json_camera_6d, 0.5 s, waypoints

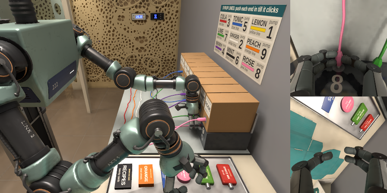R 121 237 451, 43 80 42, 77 -56 30, 25, tips 0 -22 130, 12 20 131, -12 21 131. L 241 154 877, 10 91 39, 5 -40 92, 8, tips 0 14 130, 12 -11 131, -12 -11 131. Base. Camera 592, -3 -88 -47
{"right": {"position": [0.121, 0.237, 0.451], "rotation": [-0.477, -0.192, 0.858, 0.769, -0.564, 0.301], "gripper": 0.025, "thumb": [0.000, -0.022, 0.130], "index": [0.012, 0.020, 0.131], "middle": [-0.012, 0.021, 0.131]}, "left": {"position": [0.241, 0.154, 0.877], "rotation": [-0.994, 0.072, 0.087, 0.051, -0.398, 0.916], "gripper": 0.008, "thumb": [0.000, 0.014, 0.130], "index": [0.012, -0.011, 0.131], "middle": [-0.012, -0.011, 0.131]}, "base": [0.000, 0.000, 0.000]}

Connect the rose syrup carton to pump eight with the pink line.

{"right": {"position": [0.121, 0.236, 0.451], "rotation": [-0.477, -0.192, 0.858, 0.769, -0.564, 0.301], "gripper": 0.026, "thumb": [0.000, -0.022, 0.130], "index": [0.012, 0.020, 0.130], "middle": [-0.012, 0.021, 0.131]}, "left": {"position": [0.254, 0.153, 0.876], "rotation": [-0.990, 0.099, 0.101, 0.054, -0.398, 0.916], "gripper": 0.000, "thumb": [0.000, -0.006, 0.115], "index": [0.012, 0.007, 0.117], "middle": [-0.012, 0.004, 0.124]}, "base": [0.000, 0.000, 0.000]}
